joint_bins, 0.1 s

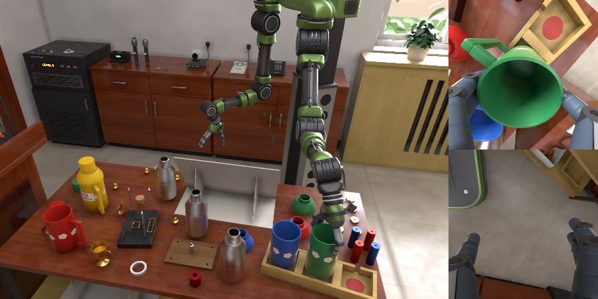R joints -8 -7 94 0 -115 0, 393 -174 749, 21 3 -98, 97 14 21, 126, tips 0 -75 146, 12 74 147, -12 74 147. L joints 66 35 69 -14 -67 -158, 327 828 944, -1 -1 -100, 7 100 -1, 87, tips 0 49 145, 12 -55 147, -12 -54 147. Torso joints 668. Base. Camera 903 1437 1746, -29 -80 -52, -94 33 1

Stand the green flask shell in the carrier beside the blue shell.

128 128 128 128 128 128 255 128 128 128 128 128 128 128 128 128 128 128 127 128 129 128 146 128 128 128 128 128 128 128 128 128 128 128 128 128
